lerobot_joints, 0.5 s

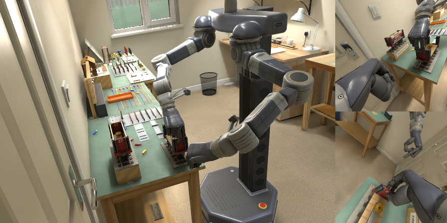R joints -16 73 -84 55 88 -51 -26, 426 256 123, 0 0 -100, -2 100 0, 4, tips 15 36 124, 24 55 125, 6 55 125, -10 43 56, -22 42 51. L joints 89 76 -96 61 135 -72 -68, 432 469 145, 2 -39 -92, -84 49 -23, 0, tips 21 -44 81, 17 -48 125, 6 -44 74, -10 -40 66, -22 -39 60. Torso joints 615. Base. Camera 692 1175 719, -22 -87 -43, -95 29 -11
{"right_j1.pos": -16.0, "right_j2.pos": 73.3, "right_j3.pos": -83.5, "right_j4.pos": 55.2, "right_j5.pos": 88.2, "right_j6.pos": -51.1, "right_j7.pos": -26.2, "right_grip.pos": 4, "right_thumb_x.pos": 14.6, "right_thumb_y.pos": 35.8, "right_thumb_z.pos": 124.0, "right_index_x.pos": 24.1, "right_index_y.pos": 55.1, "right_index_z.pos": 125.3, "right_middle_x.pos": 5.7, "right_middle_y.pos": 54.9, "right_middle_z.pos": 125.0, "right_ring_x.pos": -10.1, "right_ring_y.pos": 43.4, "right_ring_z.pos": 55.8, "right_little_x.pos": -22.1, "right_little_y.pos": 42.0, "right_little_z.pos": 51.1, "left_j1.pos": 88.8, "left_j2.pos": 76.1, "left_j3.pos": -95.8, "left_j4.pos": 60.7, "left_j5.pos": 135.3, "left_j6.pos": -71.7, "left_j7.pos": -67.9, "left_grip.pos": 0, "left_thumb_x.pos": 20.7, "left_thumb_y.pos": -44.3, "left_thumb_z.pos": 80.6, "left_index_x.pos": 17.1, "left_index_y.pos": -48.0, "left_index_z.pos": 124.6, "left_middle_x.pos": 5.8, "left_middle_y.pos": -43.9, "left_middle_z.pos": 74.2, "left_ring_x.pos": -10.1, "left_ring_y.pos": -40.2, "left_ring_z.pos": 66.2, "left_little_x.pos": -22.1, "left_little_y.pos": -39.0, "left_little_z.pos": 59.9, "t1.pos": 615.3, "forward.pos": 0.0, "left.pos": 0.0, "turn_left.pos": 0.0}

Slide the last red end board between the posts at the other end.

{"right_j1.pos": -16.0, "right_j2.pos": 73.3, "right_j3.pos": -83.5, "right_j4.pos": 55.2, "right_j5.pos": 88.2, "right_j6.pos": -51.1, "right_j7.pos": -26.2, "right_grip.pos": 17, "right_thumb_x.pos": 14.6, "right_thumb_y.pos": 30.8, "right_thumb_z.pos": 124.0, "right_index_x.pos": 24.1, "right_index_y.pos": 62.1, "right_index_z.pos": 125.3, "right_middle_x.pos": 5.8, "right_middle_y.pos": 61.9, "right_middle_z.pos": 125.0, "right_ring_x.pos": -10.0, "right_ring_y.pos": 40.3, "right_ring_z.pos": 61.8, "right_little_x.pos": -21.5, "right_little_y.pos": 39.1, "right_little_z.pos": 56.7, "left_j1.pos": 88.8, "left_j2.pos": 76.1, "left_j3.pos": -95.8, "left_j4.pos": 60.7, "left_j5.pos": 135.3, "left_j6.pos": -71.7, "left_j7.pos": -67.9, "left_grip.pos": 0, "left_thumb_x.pos": 20.7, "left_thumb_y.pos": -44.4, "left_thumb_z.pos": 80.7, "left_index_x.pos": 16.9, "left_index_y.pos": -48.2, "left_index_z.pos": 124.7, "left_middle_x.pos": 5.8, "left_middle_y.pos": -43.9, "left_middle_z.pos": 74.1, "left_ring_x.pos": -9.5, "left_ring_y.pos": -40.4, "left_ring_z.pos": 65.9, "left_little_x.pos": -22.1, "left_little_y.pos": -39.1, "left_little_z.pos": 59.8, "t1.pos": 615.3, "forward.pos": 0.0, "left.pos": -0.2, "turn_left.pos": 0.0}
